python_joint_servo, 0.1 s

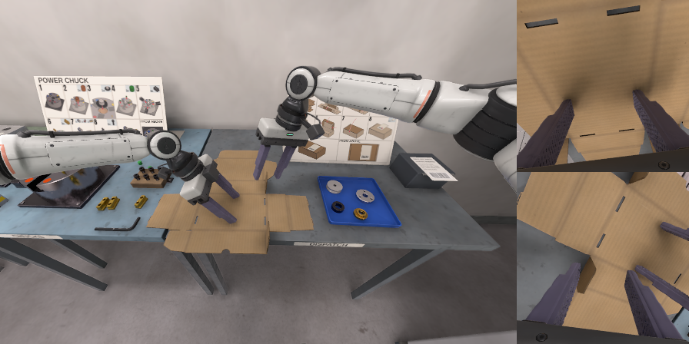R joints 98 27 -95 81 108 -78 38, 521 -69 96, -2 26 -96, -24 94 26, 60. L joints 96 35 -110 94 117 -51 -49, 470 41 19, -5 -50 -86, 99 -10 0, 80. Torso joints 340. Base. Head -5 43. Camera 151 -7 455, 73 -7 -68, -9 -100 0
right.servo_j([1.717, 0.475, -1.665, 1.409, 1.884, -1.367, 0.666])
right.gripper.move(0.060)
left.servo_j([1.676, 0.610, -1.913, 1.645, 2.047, -0.898, -0.858])
left.gripper.move(0.080)
torso.move(0.340)
base.move(0.000, 0.000, 0.000)
head.move(-0.092, 0.752)

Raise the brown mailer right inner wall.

right.servo_j([1.722, 0.533, -1.656, 1.482, 1.872, -1.441, 0.409])
right.gripper.move(0.100)
left.servo_j([1.663, 0.603, -1.922, 1.639, 2.039, -0.889, -0.859])
